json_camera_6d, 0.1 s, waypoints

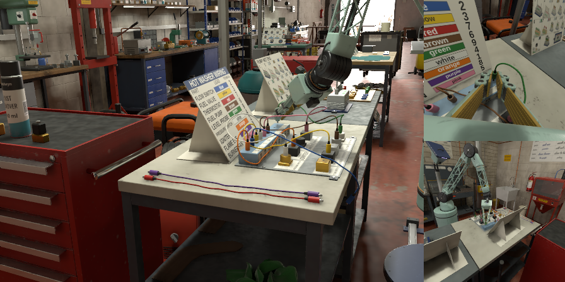R 266 -102 1622, -35 39 85, 89 -15 44, 14. Base. Camera 1315, -3 -96 -28
{"arm": {"position": [0.266, -0.102, 1.622], "rotation": [-0.296, -0.907, 0.299, 0.888, -0.146, 0.436], "gripper": 0.014}, "base": [0.000, 0.000, 0.000]}

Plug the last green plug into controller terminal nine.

{"arm": {"position": [0.266, -0.096, 1.623], "rotation": [-0.305, -0.903, 0.303, 0.887, -0.154, 0.435], "gripper": 0.000}, "base": [0.000, 0.000, 0.000]}
